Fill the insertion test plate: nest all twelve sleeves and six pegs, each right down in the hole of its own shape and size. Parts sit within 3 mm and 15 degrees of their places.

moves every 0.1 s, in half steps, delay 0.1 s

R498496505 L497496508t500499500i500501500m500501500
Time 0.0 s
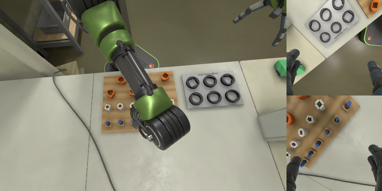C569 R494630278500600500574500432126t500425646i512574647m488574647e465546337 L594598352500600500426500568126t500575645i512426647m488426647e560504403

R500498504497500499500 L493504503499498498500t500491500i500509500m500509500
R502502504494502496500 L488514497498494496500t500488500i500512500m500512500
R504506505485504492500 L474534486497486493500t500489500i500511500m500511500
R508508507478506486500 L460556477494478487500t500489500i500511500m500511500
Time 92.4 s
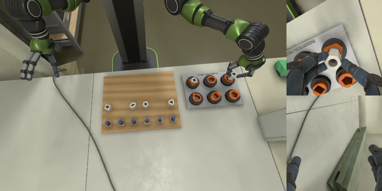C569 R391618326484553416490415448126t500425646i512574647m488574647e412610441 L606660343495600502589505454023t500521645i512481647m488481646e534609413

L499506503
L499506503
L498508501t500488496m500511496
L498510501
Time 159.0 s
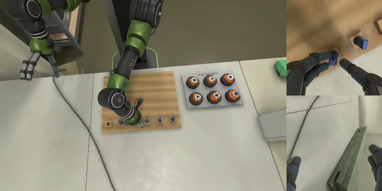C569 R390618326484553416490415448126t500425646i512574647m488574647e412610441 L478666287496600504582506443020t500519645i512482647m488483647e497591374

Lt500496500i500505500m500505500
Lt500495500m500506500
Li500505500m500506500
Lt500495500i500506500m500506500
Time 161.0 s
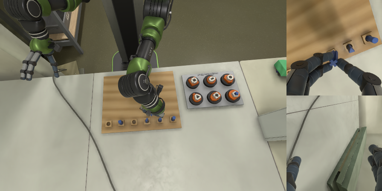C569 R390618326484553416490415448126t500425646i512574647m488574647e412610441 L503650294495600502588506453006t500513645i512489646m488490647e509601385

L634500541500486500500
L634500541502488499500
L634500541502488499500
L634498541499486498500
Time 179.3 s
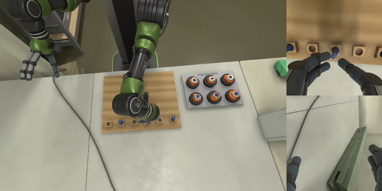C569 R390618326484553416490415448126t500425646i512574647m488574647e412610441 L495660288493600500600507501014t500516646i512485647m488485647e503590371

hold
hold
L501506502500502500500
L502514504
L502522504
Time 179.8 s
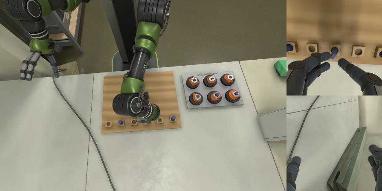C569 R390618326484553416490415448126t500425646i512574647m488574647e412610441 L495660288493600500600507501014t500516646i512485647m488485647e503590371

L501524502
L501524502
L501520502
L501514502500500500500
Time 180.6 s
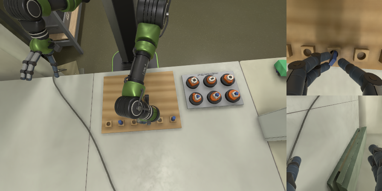C569 R390618326484553416490415448126t500425646i512574647m488574647e412610441 L495666288493600500600507500014t500516646i512485647m488485647e503589369

Lt500494500i500506500m500507500
Lt500494500i500506500m500507499
L501496502t500494500i500506500
L501486502t500498499i500503499m500503499
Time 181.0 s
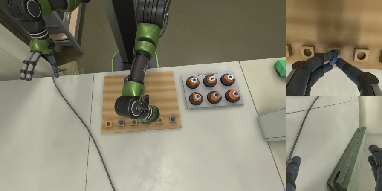C569 R390618326484553416490415448126t500425646i512574647m488574647e412610441 L495666288493600500600507500002t500510646i512490647m488492647e503589369

L502470504t500495497i500505497m500504498
L505444506500504500500t500492495i500508495m500506497
L514426511500510500500m500505497
L541420527500514500500t500491496i500509497m500505498
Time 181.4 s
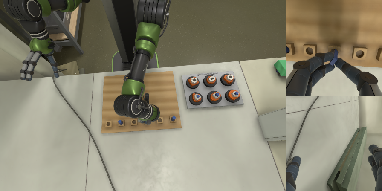C569 R390618326484553416490415448126t500425646i512574647m488574647e412610441 L495662288493600500600507500000t500509645i512491647m488494646e503590371

L571428542500518500500i500509497
L596450559502520499500
L608472566502522499500t500492497
L615490570502524499500
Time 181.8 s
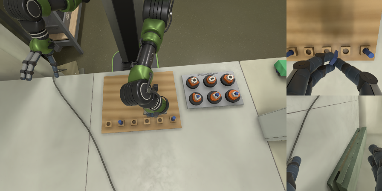C569 R390618326484553416490415448126t500425646i512574647m488574647e412610441 L505650294493600500599507490000t500508645i512491647m488495646e509597380

L615498572500524500500
L615500572500522500500
L614500573500522500500
L615498570499522498500
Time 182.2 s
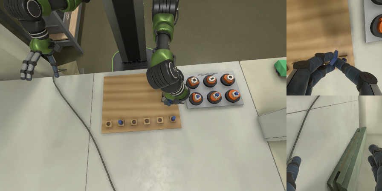C569 R391618326484553416490415448126t500425646i512574647m488574647e412610441 L524649306493600502597507476000t500508645i512491647m488495646e517605394

L615498570499522498500
L615500570499522498500
L615500570500522500500
L615500570502522499500i500510496
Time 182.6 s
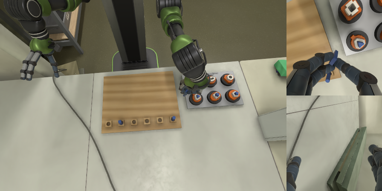C569 R391618326484553416490415448126t500425646i512574647m488574647e412610441 L544649318493600502593507464000t500508645i512491647m488495646e521609407

L615498570500522500500
L614500573499522498500
L613502571499522498500
L604508566499520498500
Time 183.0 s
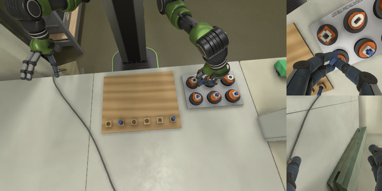C569 R391618326484553416490415448126t500425646i512574647m488574647e412610441 L564649330493600504587508452000t500508645i512491647m488495646e524611416

L591514557500518500500
L563522541500514500500
L539526526i500510495m500503499
L517520512
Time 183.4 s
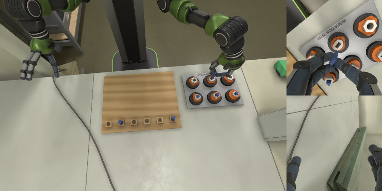C569 R391618326484553416490415448126t500425646i512574647m488574647e412610441 L580651340493600504581508442000t500508645i512491647m488495646e525611420

hold
hold
hold
hold
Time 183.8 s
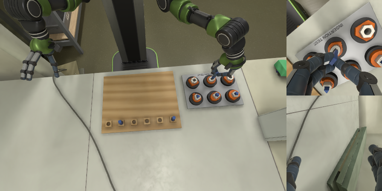C569 R391618326484553416490415448126t500425646i512574647m488574647e412610441 L582654341494600504581508441000t500508645i512491647m488495646e525611420

hold
hold
L498498501
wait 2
L497502499504498500500
L497506495509498500500
L497508495509498500500
L499508498
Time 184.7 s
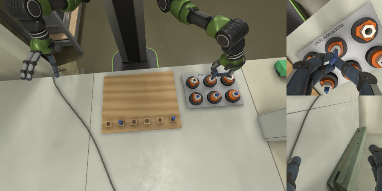C569 R391618326484553416490415448126t500425646i512574647m488574647e412610441 L581654341494600506581509442000t500508645i512491647m488495646e525611419

L499508503
L499508503
hold
hold
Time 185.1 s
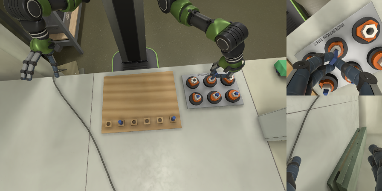C569 R391618326484553416490415448126t500425646i512574647m488574647e412610441 L581656340494599509581510443000t500508645i512491647m488495646e526611418

hold
hold
L499506503
L499514503
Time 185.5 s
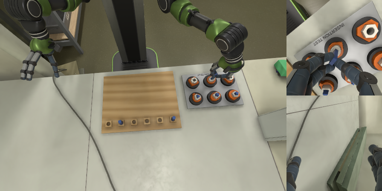C569 R391618326484553416490415448126t500425646i512574647m488574647e412610441 L581656340494599509581510443000t500508645i512491647m488495646e526611418

L499522503
L499526503
L500526500
L500526500
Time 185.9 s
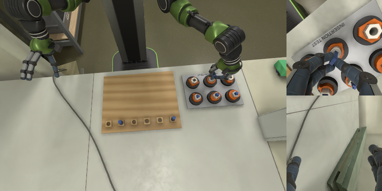C569 R391618326484553416490415448126t500425646i512574647m488574647e412610441 L581660340494599509581510442000t500508645i512491647m488495646e525611419

L499524503
L499518503
hold
hold
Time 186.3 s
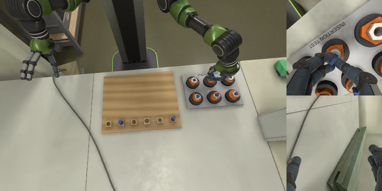C569 R391618326484553416490415448126t500425646i512574647m488574647e412610441 L581664340494599509581510443000t500508645i512491647m488495646e525611419

hold
Lt500496499i500506498m500501500
Lt500499500i500501500m500501500
Lt500502500i500499500m500499500
Lt500503500i500497500m500497500
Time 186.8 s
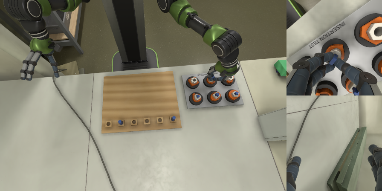C569 R391618326484553416490415448126t500425646i512574647m488574647e412610441 L581664340494599509581510443000t500508645i512490647m488494647e525611419

Lt500504500i500496500m500496500
Lt500507500i500495499m500492499
Lt500508501m500493500
Lt500507501i500499500
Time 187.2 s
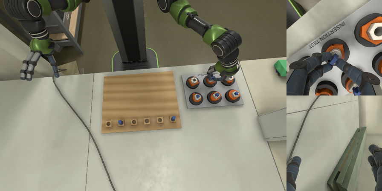C569 R391618326484553416490415448126t500425646i512574647m488574647e412610441 L581664340494599509581510443008t500512645i512486647m488489646e525611419

L500500500
Lt500499500
L500490500
L499476503
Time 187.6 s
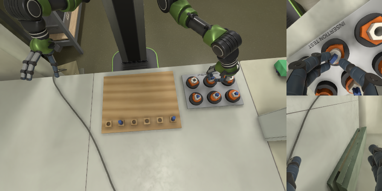C569 R391618326484553416490415448126t500425646i512574647m488574647e412610441 L581665340494599509581510443014t500517646i512485647m488486647e525611419

L481468493499502498500
L448468478499508498500
L411476462498514501500t500504500i500496500m500496500
L388484453498518501500
